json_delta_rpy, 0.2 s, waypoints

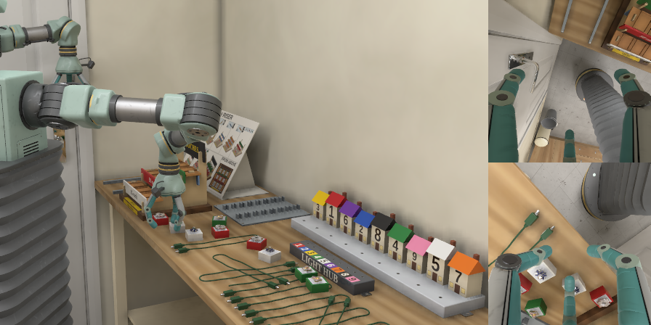R 242 -422 53, -2 3 -100, 54 84 2, 62, tips 0 -39 146, 34 19 147, -34 19 147. L 614 70 340, 0 0 -100, 0 -100 0, 142, tips 0 82 147, 71 -41 147, -71 -41 147. Base. Camera -1396 -1044 666, 94 23 -24, 24 -97 1

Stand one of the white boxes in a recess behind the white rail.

{"right": {"position": {"x": 6.3, "y": -7.0, "z": 0.5}, "thumb": {"thumb_x": 0.0, "thumb_y": 0.6, "thumb_z": 0.0}, "index": {"index_x": 0.3, "index_y": 0.2, "index_z": 0.1}, "middle": {"middle_x": 0.2, "middle_y": 0.3, "middle_z": -0.1}}, "left": {"position": {"x": -0.1, "y": -0.2, "z": 0.0}}, "base": {"forward": 0.0, "left": 0.1, "turn_left": 0.0}}
